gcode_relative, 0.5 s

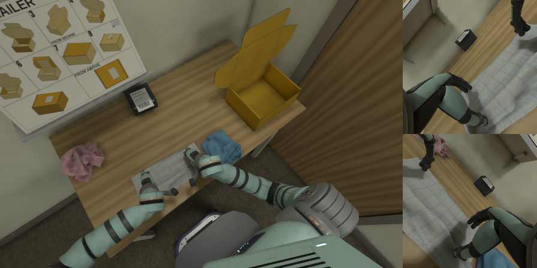R 419 -126 46, 2 0 -100, 100 -3 2, 55, tips 13 6 105, 18 74 106, 3 72 105. L 439 59 44, 3 0 -100, -99 10 -3, 61, tips 13 -3 105, 17 -76 106, 4 -78 105. Base. Camera 196 24 897, 32 -28 -91, -60 -80 3

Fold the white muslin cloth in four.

T1 G91 G1 X-9.3 Y-17.4 Z21.0 A0.1 B0.5 C1.0 S40.8
T1 M100 (thumb) 0.0 3.2 0.0
T1 M100 (index) 0.0 -5.1 0.0
T1 M100 (middle) 0.0 -2.3 0.1
T2 G91 G1 X-11.2 Y21.7 Z22.8 A-0.1 B0.9 C-0.4 S44.4
T2 M100 (thumb) 0.1 -4.1 -0.1
T2 M100 (index) -0.1 3.9 0.0
T2 M100 (middle) 0.1 7.6 0.1
